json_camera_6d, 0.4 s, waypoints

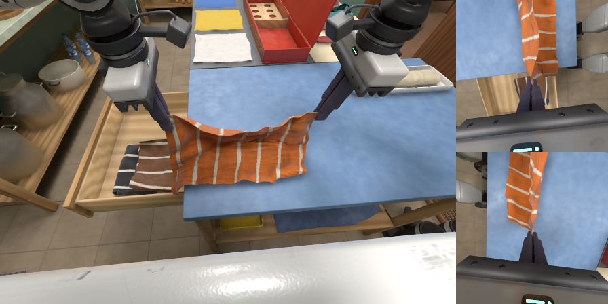R 213 -89 429, -6 46 88, -8 -89 46, 2. L -134 -64 411, 5 45 89, 9 89 -45, 2. Base. Head -5 56. Camera 1249, 0 -56 -83
{"right": {"position": [0.213, -0.089, 0.429], "rotation": [-0.995, 0.044, -0.094, -0.082, -0.886, 0.457], "gripper": 0.002}, "left": {"position": [-0.134, -0.064, 0.411], "rotation": [0.995, -0.098, -0.002, 0.086, 0.886, -0.455], "gripper": 0.002}, "base": [0.000, 0.000, 0.000], "head": [-0.087, 0.977]}

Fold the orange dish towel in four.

{"right": {"position": [0.211, -0.099, 0.458], "rotation": [-0.995, 0.056, -0.079, -0.085, -0.891, 0.445], "gripper": 0.002}, "left": {"position": [-0.136, -0.074, 0.440], "rotation": [0.996, -0.084, 0.017, 0.083, 0.893, -0.442], "gripper": 0.002}, "base": [0.000, 0.000, 0.000], "head": [-0.088, 0.976]}
